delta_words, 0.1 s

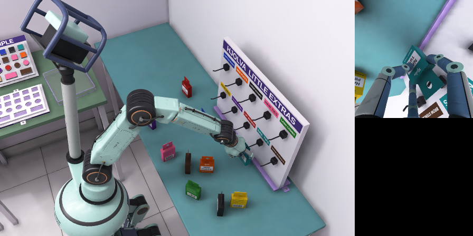R 259 1283 871, 41 89 20, 80 -46 38, 47, tips 0 -10 147, 38 18 148, -38 18 148. Base. Camera 2231, -2 76 64, 100 2 0

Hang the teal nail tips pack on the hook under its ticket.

R right 11 down 5 away 5 tipaway 0 close 15i486497498m515497498 B500500500
